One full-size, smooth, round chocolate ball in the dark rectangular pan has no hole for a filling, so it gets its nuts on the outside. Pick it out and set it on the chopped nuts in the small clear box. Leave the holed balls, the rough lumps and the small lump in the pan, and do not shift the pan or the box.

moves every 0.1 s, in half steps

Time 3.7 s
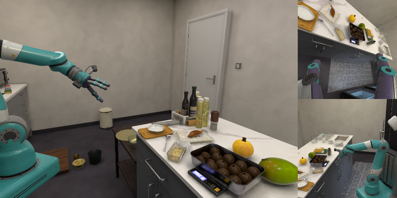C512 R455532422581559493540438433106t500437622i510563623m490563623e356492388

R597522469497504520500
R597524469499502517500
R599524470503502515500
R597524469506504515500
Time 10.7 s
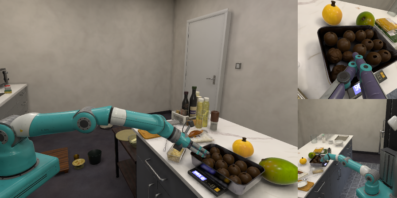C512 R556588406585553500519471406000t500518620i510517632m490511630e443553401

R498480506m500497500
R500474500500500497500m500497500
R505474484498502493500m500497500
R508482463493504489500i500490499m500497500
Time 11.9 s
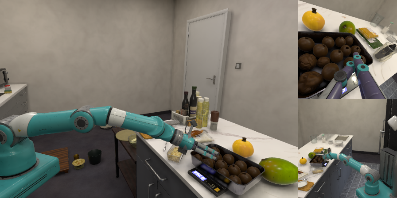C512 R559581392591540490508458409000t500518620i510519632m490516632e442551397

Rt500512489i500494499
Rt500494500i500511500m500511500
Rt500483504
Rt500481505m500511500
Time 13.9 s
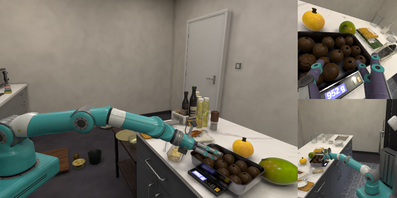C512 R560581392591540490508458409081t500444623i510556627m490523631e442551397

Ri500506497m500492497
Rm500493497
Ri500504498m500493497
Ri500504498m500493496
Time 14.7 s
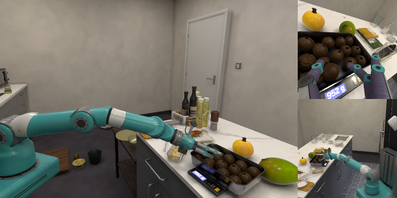C512 R560581392591540490508458409073t500444623i510557627m490505623e442551397

R504516501501498496500t500499500m500496496
R507522501
R507522501501498496500m500499499
R506520502
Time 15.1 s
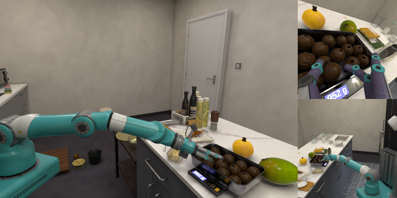C512 R561585392592537491508459409071t500443622i510557627m490500618e443556397

R504518501
R503514500
R503510500
R500508500
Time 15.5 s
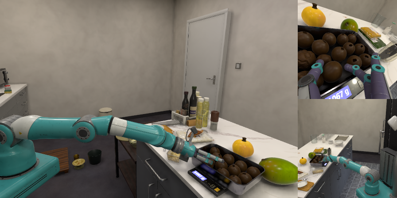C512 R561588392593537491508459409071t500444623i510557627m490499618e443561397

hold
hold
R503504500
R503508500
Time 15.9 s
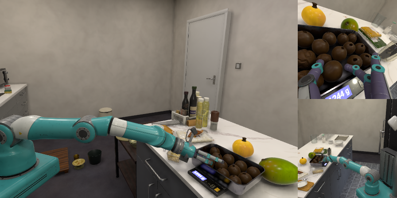C512 R561589392592537491508459409071t500444623i510557627m490499618e443562397

R503508500
R503508500
R503510500500500500500
R503510500
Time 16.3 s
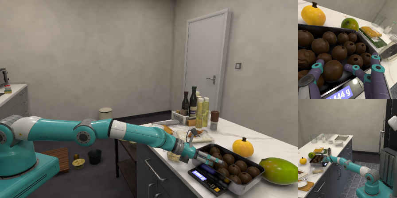C512 R562590392593537492508459409070t500444623i510557627m490499618e444565397

R503508500498498499500
hold
Rt500494498
Rt500489497
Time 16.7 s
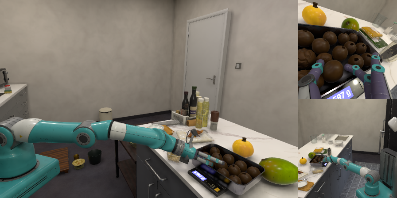C512 R562590392593536493509460409070t500444623i510557627m490499618e444566397

Rt500498498m500495495
Rt500515499
Rt500516500
hold
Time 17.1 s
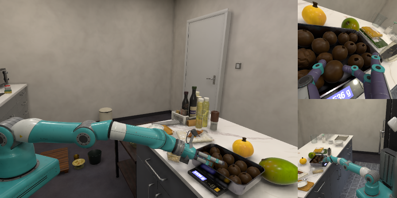C512 R562590392593537492509460409064t500449622i510557627m490496614e444566397

hold
hold
hold
hold
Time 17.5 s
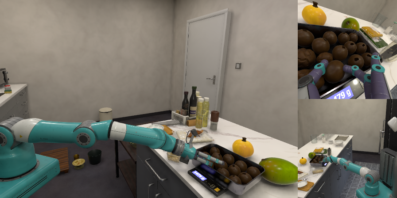C512 R562590392593537492509459409060t500453622i510557627m490497615e444566397

hold
hold
Rt500513499
Rt500519499
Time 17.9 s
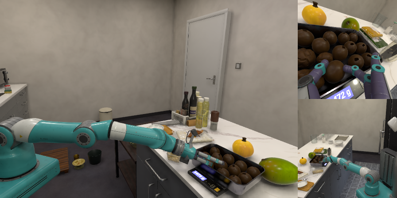C512 R562590392593537492509459409058t500455621i510557627m490497615e444566397

Rt500522498
Rt500519499
Rt500513500
R501504498t500504502
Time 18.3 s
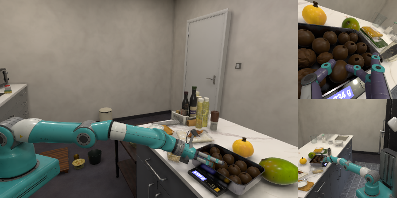C512 R562590392593537492509459409045t500470622i510557627m490501617e444566397

Rt500495503m500493496
Rt500486501
Rt500482498
Rt500483495
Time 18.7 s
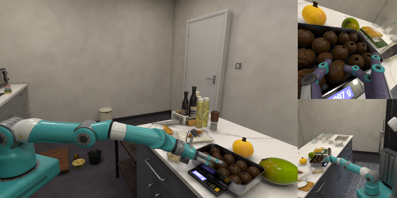C512 R562590392593537492509459409056t500457624i510557627m490497614e444566397

Rt500489495
Rt500500496
Rt500511498
Rt500519499
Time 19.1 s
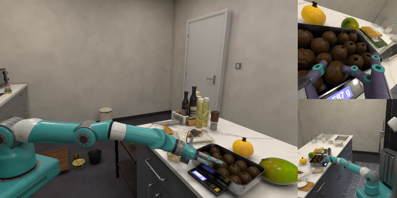C512 R562590392593537492508459409060t500452619i510558627m490495613e444566397

Rt500522501
R500502500t500517503
R501496498t500512505
R501488498t500508504
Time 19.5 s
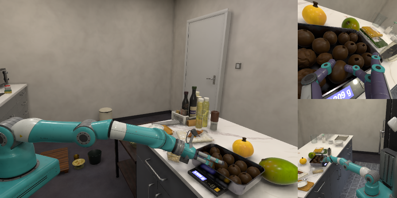C512 R562590392593537492509459409045t500469623i510558627m490499616e444565397

R503480500t500498503
R500476500500500497500t500493499
R500476500t500492498
R500478500t500495497
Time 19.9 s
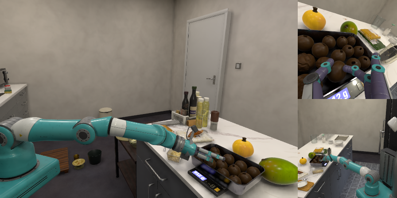C512 R562585392593536492508459409049t500463624i510558626m490496614e443562397

R500488500t500497498
hold
R500500500
hold
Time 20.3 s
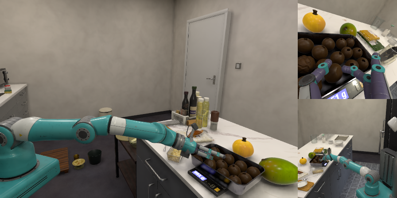C512 R562584392593536492508459409051t500461622i510558626m490494613e443561397

R499500494500502500500
R498500483500506500500
R495500474502510501500
R495504474502510501500
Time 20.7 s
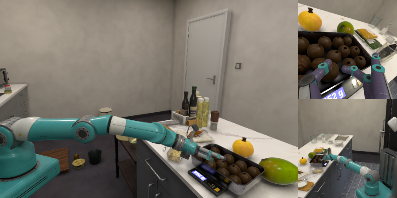C512 R562584389593536489505459409051t500461622i510558626m490494613e443560396

R496510479499508502500
R499514489
R500512497
R500506500
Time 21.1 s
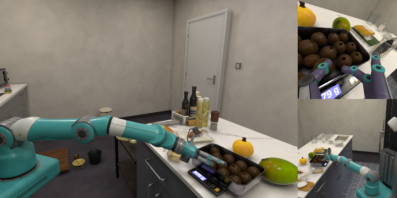C512 R561586386592537485502459409051t500461622i510558626m490494613e443561395

hold
R500502500
hold
hold
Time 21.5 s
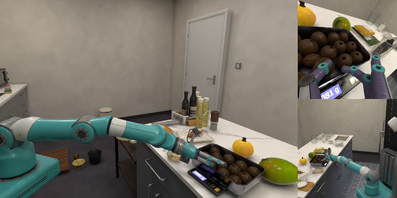C512 R561586386592537485502459409051t500461622i510558626m490494613e443561395

R499500504500498500500
R498500509502498501500
R499500512500498503500
R499500514500498503500
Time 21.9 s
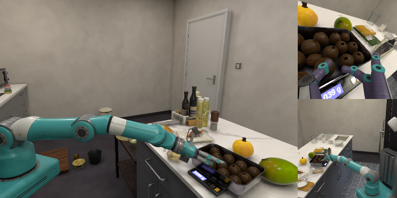C512 R561586387592537486503459409051t500461622i510558626m490494613e443559396

R498500516500498503500
R498500516500496503500
R498500516500496503500
R499500514500498503500
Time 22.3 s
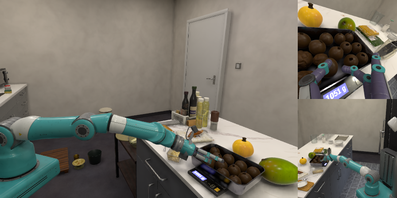C512 R560586391591539489506460409051t500461622i510558626m490494613e443558397

R499500512
R500502510
R501502506499498502500
hold
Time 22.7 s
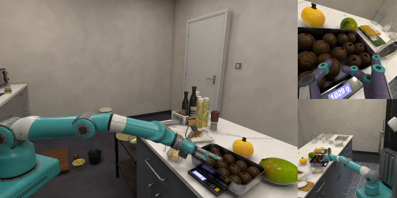C512 R560586393591540489507460409051t500461622i510558626m490494613e443558398

R500500500500500500500
hold
hold
Rt500492500m500504504
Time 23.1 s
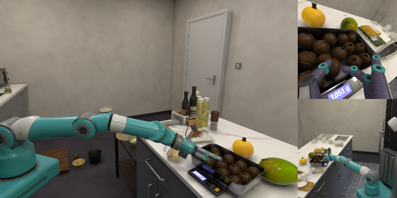C512 R560586393591540490507460409051t500461622i510558626m490494613e443558398

Rt500489501
Rm500503503
Rt500490500
Rt500490499
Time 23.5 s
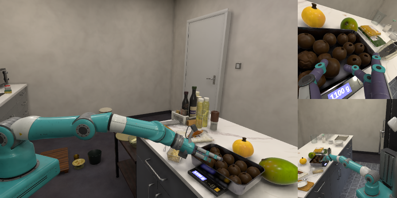C512 R560586393591540490507460409062t500451623i510558626m490498617e443558398

Rt500490499
hold
hold
hold
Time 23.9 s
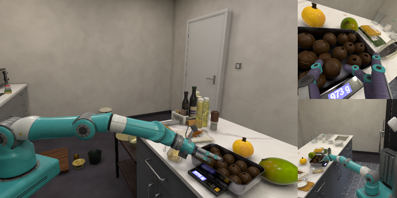C512 R560586393591540489507460409072t500442622i510559626m490498617e443558398

R502506501500502497500
R505512504498506493500
R506514505498506493500
R505514504498504493500
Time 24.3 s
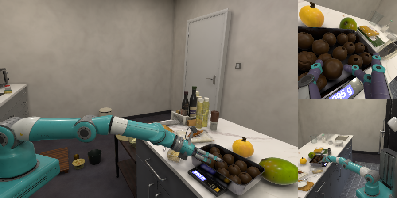C512 R561588393592537486503459409072t500442622i510559626m490498617e443562399

R502512504498504496500
R502508504498502496500e498510506
R502508501e500504503
R500506500e502500501
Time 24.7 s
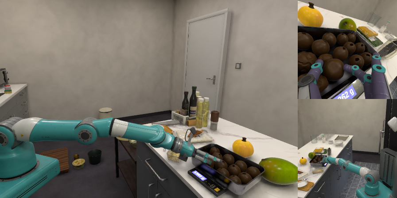C512 R561589394593534485500458409072t500442623i510559626m490498617e443564400

hold
hold
R502506501
R502510501
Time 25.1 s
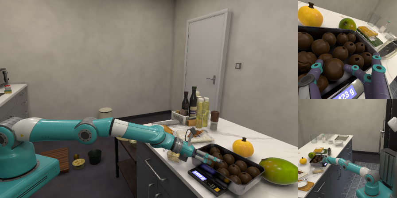C512 R561590394593534485500459409072t500442623i510559626m490498617e443564400

R502512501497502500500
R502512501
hold
Ri500503499
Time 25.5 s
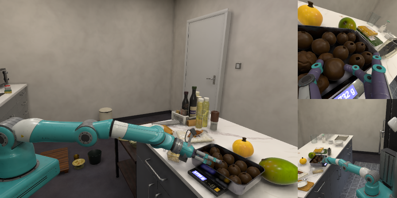C512 R561590394593534484499458409072t500443623i510559626m490499617e443567400

hold
Ri500502499
Ri500499500
R502510501499498502500i500498501
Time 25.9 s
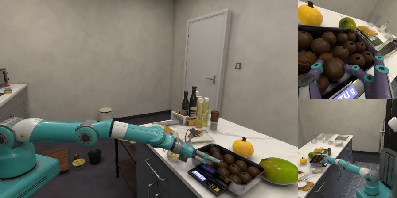C512 R561590394593534484499458409072t500443623i510560625m490499617e443567400

R500512503i500495501
R500510503499498502500t500497499
Rt500492497
R502510501t500486495i500494501
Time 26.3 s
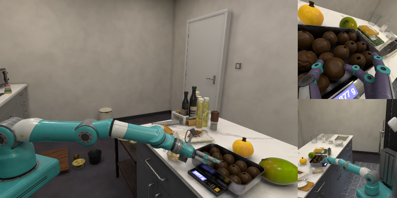C512 R561591394592535485501459409071t500442623i510555627m490499617e443566400

Rt500485494i500493501
Rt500486493i500493501
Ri500493500m500498499
Rt500493496i500493500m500497498
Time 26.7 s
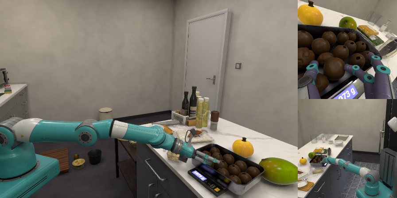C512 R561591394592535485500459409077t500432619i510547628m490499617e443566400

Rt500499500i500493499m500496498
Rt500506503i500493499m500496498
Rt500512505i500493499
Rt500515504i500493498m500498499
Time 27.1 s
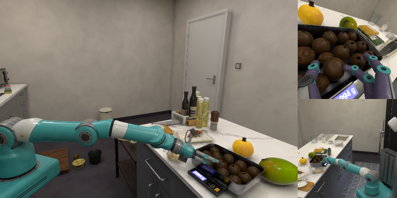C512 R561591394592535485501459409066t500437621i510538627m490497616e443566400

Rt500517502i500493498m500495496
Rt500515499i500493498m500493494
Rt500513497i500495498m500492492
Rt500512496m500492492
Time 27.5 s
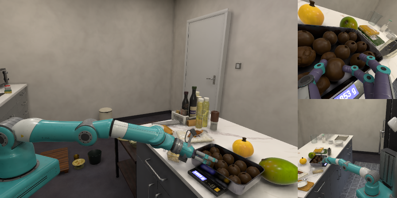C512 R561591394592535485501459409046t500452622i510530624m490495614e443566400

R502508501t500515495
Rt500514498m500493496
Rt500511501m500494498
hold
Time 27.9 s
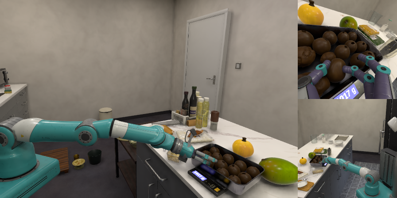C512 R561591394592536485501459409037t500460619i510528623m490496613e443566400

hold
hold
R501504498
R500502500
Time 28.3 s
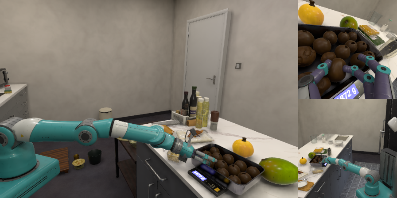C512 R561591394592536485501459409036t500461621i510528623m490496614e443565400

R499502502t500494502m500499500
R499500502t500491502
R499500502
Rt500491500
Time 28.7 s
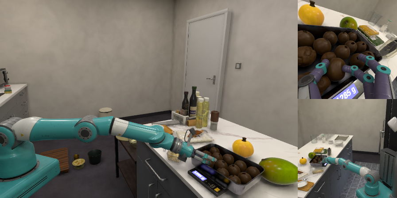C512 R561590394592535485501459409044t500454623i510528623m490495614e443562400

Rt500492500
Rt500495499
Rt500501499
R500502500t500507498
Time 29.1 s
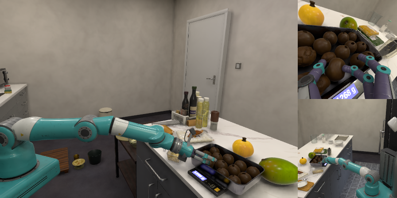C512 R561590394592535485501459409048t500449623i510528623m490495614e443562400

Rt500511497
Rt500512497
R500500500500500500500
Rt500503501m500499499
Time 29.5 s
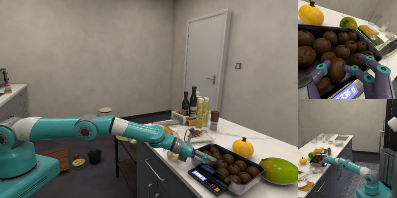C512 R561590394592536485501459409038t500461620i510528623m490497615e443561400

Rt500499503
Rt500502504
Rt500501503
Rt500498502
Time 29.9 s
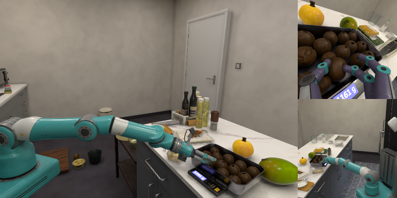C512 R561590395592536485501459409039t500459623i510528623m490497615e443561400

Rt500498501
Rt500500499
Rt500504497
Rt500506495
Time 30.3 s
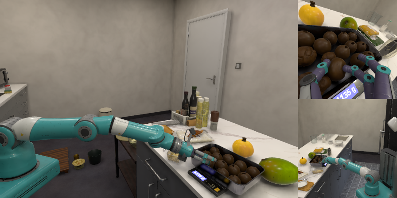C512 R561590394592535485501459409040t500458623i510528623m490496615e443561400

R500500500t500507495
Rt500506496
Rt500505499
Rt500503503m500498499
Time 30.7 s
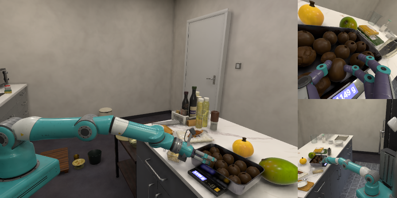C512 R561590394592536485501459409036t500462619i510528623m490498615e443561400

Rt500506505
Rt500510505
Rt500509504
Rt500503503
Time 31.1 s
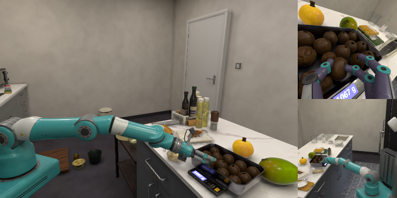C512 R561590394592536485501459409034t500465625i510528623m490499616e443561400

Rt500497499
Rt500496497
Rt500497497
Rt500498498
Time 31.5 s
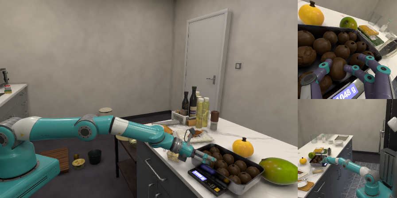C512 R561590394592535485501459409038t500461623i510528623m490497615e443561400

Rt500498498
R502496501t500498498
R502492501t500499498
R500486500t500501500
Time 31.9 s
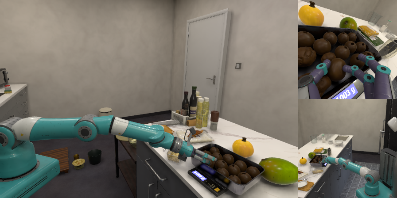C512 R561590394592535485501459409039t500459621i510528623m490496615e443561400

R500482500t500501501
R500482500
R500484500t500501501
R500490500
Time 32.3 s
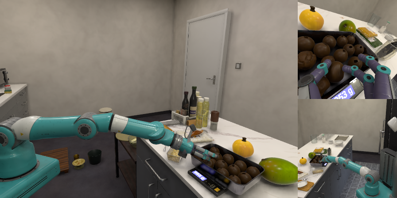C512 R561586394592535485501459409038t500460622i510528623m490496614e443559400

hold
hold
Rt500493500m500504504
hold
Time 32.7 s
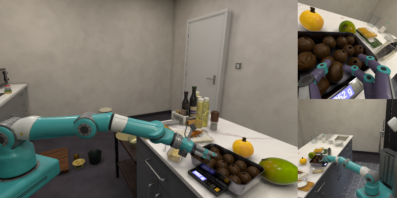C512 R561585394592535485501459409041t500457622i510528623m490497616e443558400

Rm500503503
hold
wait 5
R500506500
R503512500
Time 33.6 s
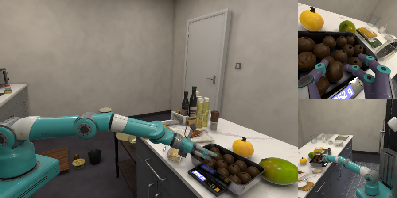C512 R561586394592535485501459409046t500453622i510528623m490499618e443559400

R503514500
R501516498
R500512500
R502510501
